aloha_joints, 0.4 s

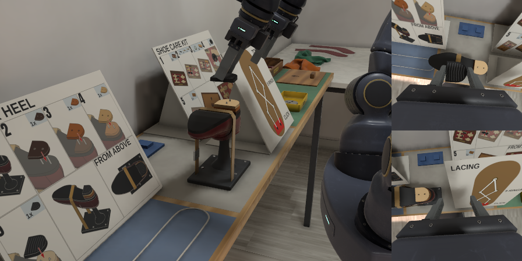R joints -2 -20 15 118 -30 65 37, 339 -245 264, 43 -12 -89, -25 -97 0, 66. L joints 83 -31 113 96 2 57 20, 411 -24 271, 44 -8 -90, -19 -98 -1, 52. Torso joints 480. Camera 333 910 479, 14 -93 -35, -99 -15 0
[1.451, -0.534, 1.975, 1.671, 0.030, 1.000, 0.351, 0.47, -0.043, -0.345, 0.269, 2.056, -0.519, 1.139, 0.639, 0.60, 0.480]

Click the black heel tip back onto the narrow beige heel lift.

[1.524, -0.709, 2.121, 1.561, 0.143, 0.958, 0.378, 0.38, -0.040, -0.517, 0.067, 1.992, -0.473, 1.262, 0.342, 0.60, 0.480]
